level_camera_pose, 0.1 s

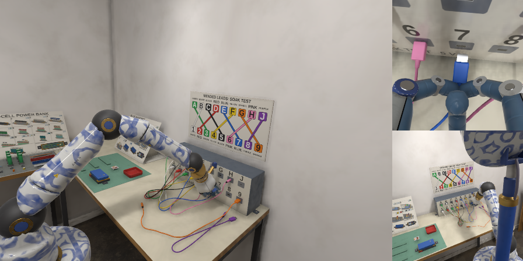R 99 505 836, 37 81 46, 42 29 -86, 8, tips 0 -7 133, 6 7 133, 17 -10 95. Base. Camera 561, 1 24 97, 100 -6 0
R525626459537581546542529414008t500500500i500500500m500500500 B500500500

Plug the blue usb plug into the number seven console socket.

R525630460537580546543530415000t500506497i495494496
